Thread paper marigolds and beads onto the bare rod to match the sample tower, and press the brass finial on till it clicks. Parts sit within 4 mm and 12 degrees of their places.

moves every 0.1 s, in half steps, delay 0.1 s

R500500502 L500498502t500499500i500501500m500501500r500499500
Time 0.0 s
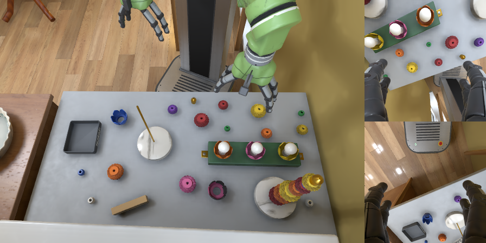C565 R458634396500600500590500455126t518426647i518574647m482574647r482426647e447599467 L532634329500600500411500545126t518574647i518426647m482426647r482574647e535595403

R498504498t500506500i500494500m500494500r500506500 L494500502500502500500t500494500i500506500m500506500r500494500
R495510488498498502500t500512500i500489500m500489500r500511500 L486502503502508500500t500488500i500512500m500512500r500488500
R493518479494496502500t500511500i500489500m500489500r500511500 L472506504502514498500t500489500i500511500m500511500r500489500
R492524471492496503500t500509499i500490499m500490499r500510499 L458506503504520498500t500491500i500511500m500511500r500489500
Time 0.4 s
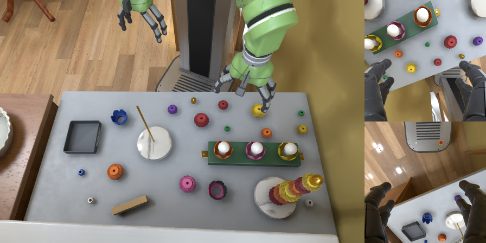C565 R457635394500600500590500456118t518433647i518567647m482567647r482433647e447600466 L531634329500600501412500547118t518567647i518433647m482433647r482567647e534595402

R490526473494496504500t500506500i500489500m500489500r500511500 L450506502504524496500t500494500i500511500m500511500r500489500
R492522477494496502500t500505500i500489500m500489500r500511500e501514490 L448506504504526496500t500495500i500511500m500511500r500489500
R495512486t500505500i500488500m500488500r500512500 L454506505504522498500t500495500i500511500m500511500r500489500
R498504496t500507500i500489500m500489500r500511500 L466504506502516498500t500493500i500511500m500511500r500489500
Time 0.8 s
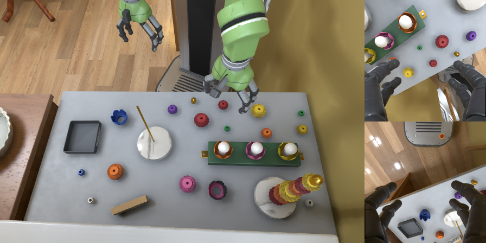C565 R455640388498600495591500459092t518444647i518552647m482552647r482448647e448605463 L520636330503600504421500562091t518556647i518449647m482449647r482551647e532595401

Rt500508500i500489500m500489500r500511500 L480502505502510500500t500492500i500511500m500511500r500489500
Rt500508500i500495500m500495500r500505500 L492500501500504500500t500492500i500512500m500512500r500489500
Rt500509500i500496500m500496500r500504500 Lt500491500i500512500m500512500r500488500
Rt500509500 Lt500491500i500512500m500512500r500488500
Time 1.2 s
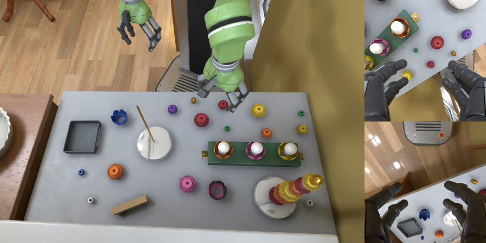C565 R455640388498600495591500459071t518454647i518541647m482541647r482459647e448605463 L516637330504600504425500566068t518546647i518462647m482462647r482538647e530594399

Rt500504499i500487498m500487498r500513498 Lt500492500i500505500m500505500r500495500
Rt500501500i500499500m500499500r500501500 Lt500489500i500505500m500505500r500494500
Rt500501500 L500498504t500488500
R500498506 Lt500496499i500509498m500509498r500491498
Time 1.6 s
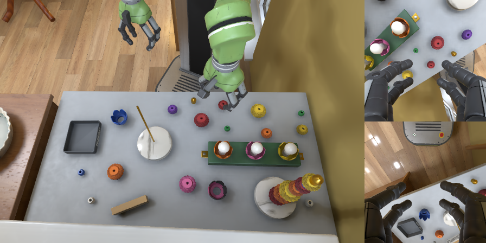C565 R455640388498600495591500459060t518459646i518535646m482535646r482465646e448605463 L516637330504600504425500566047t518534647i518471647m482471647r482529647e530595399

L502498504t500488496i500522493m500522493r500479493
L502498504t500496499i500503499m500503499r500497499
Lt500499501i500493502m500493502r500507502
hold
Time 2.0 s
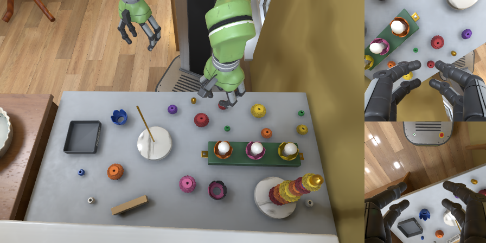C565 R455640388498600495591500459062t518461647i518539647m482539647r482461647e448605463 L516636330504600504425500566023t518524645i518485643m482485643r482515643e530595400

B500500501
B501499507
L500498502 B502496519
B503493532
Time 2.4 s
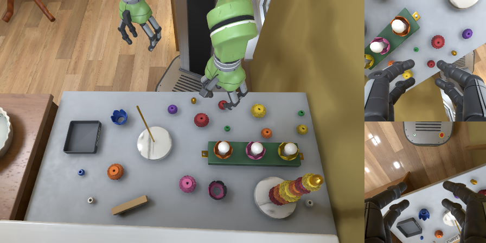C565 R456640387498600495592500460062t518461647i518539647m482539647r482461647e448605463 L518636330504600504424500565037t518527647i518474647m482474647r482526647e531595400

B504491545
B505490555
B506488565
B507486572
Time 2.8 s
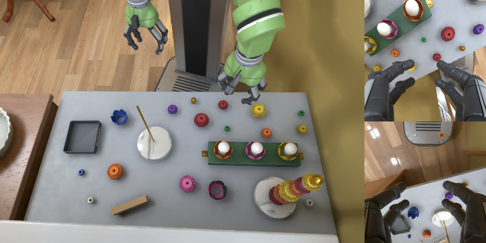C565 R462640382499600494596500473062t518461647i518539647m482539647r482461647e444605456 L531636334504600505416500555037t518527647i518473647m482473647r482526647e534594404

B508485577
B508485580
B508485581
B508485581
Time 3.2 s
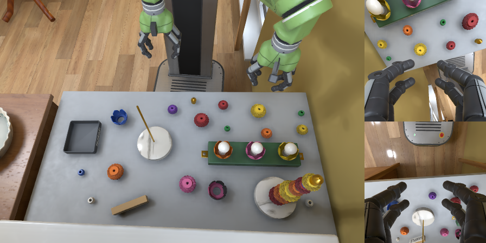C565 R474640375500600494600500495062t518461647i518539647m482539647r482461647e440605444 L552636343502600506406500535038t518527647i518473647m482473647r482526647e539594412

B508485576
B507486570
B506488562
B505490553
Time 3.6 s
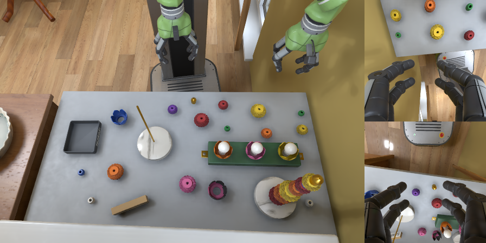C565 R486640371501600494599500516062t518461647i518539647m482539647r482461647e439605431 L569636357501600506401500514038t518527647i518473647m482473647r482526647e542594422

B504492542
B503494530
B502497516
hold
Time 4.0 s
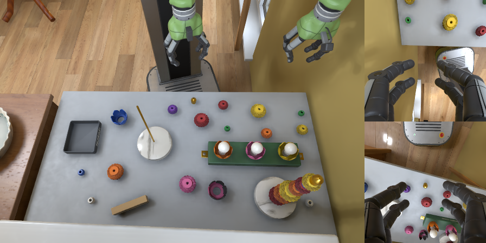C565 R493640370502600495597500526062t518461647i518539647m482539647r482461647e440605423 L577636364500600506400500504038t518527647i518473647m482473647r482526647e543594427

hold
hold
hold
R503508489496500499500
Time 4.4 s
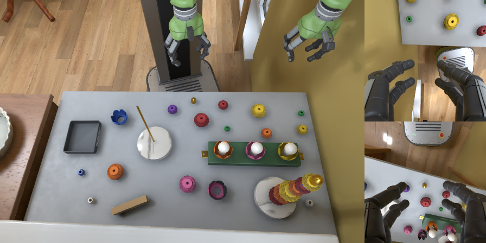C565 R494640370502600495596500527062t518461647i518539647m482539647r482461647e440605423 L578636365500600506400500503038t518527647i518473647m482473647r482526647e543594427

R507520470490500499500e506512494
R512534450486502497500e510522490 Le500498500
R517544436480502495500
R520552425476502493500
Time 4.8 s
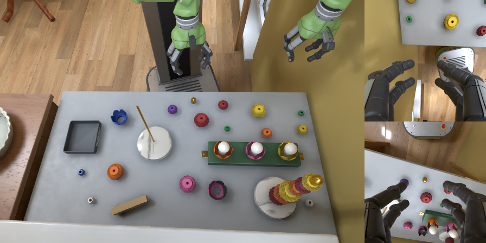C565 R495646363503599488596500526062t518461647i518539647m482539647r482461647e441607421 L578637365500600506400500503038t518527647i518473647m482473647r482526647e544594427

R523552419474502492500
R521556418474502492500
R521556418474502492500
R520554422474500492500
